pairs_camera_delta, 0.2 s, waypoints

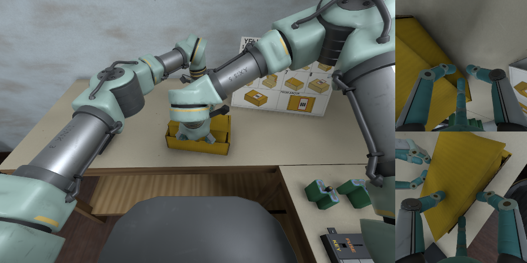R 0 2 556, 7 24 97, -14 96 -23, 66, tips 0 -42 147, 34 21 147, -34 21 147. L 31 -95 680, 17 68 71, 16 -73 66, 24, tips 0 20 146, 17 -10 147, -18 -10 147. Base. Head 0 48. Camera 516, 0 -67 -75

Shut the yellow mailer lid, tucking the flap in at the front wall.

R: position x=+0 y=+10 z=-1 rotation rx=-2.6 ry=-0.7 rz=+0.0 grip=-1 thumb thumb_x=+0 thumb_y=+2 thumb_z=+0 index index_x=+0 index_y=-1 index_z=+0 middle middle_x=-1 middle_y=-1 middle_z=+0 | L: position x=+0 y=-1 z=+0 grip=+26 thumb thumb_x=+0 thumb_y=+16 thumb_z=+0 index index_x=+14 index_y=-8 index_z=+0 middle middle_x=-13 middle_y=-8 middle_z=+0 | base forward=+0 left=+0 turn_left=+0.0 | head pan=-0.1 tilt=+0.0
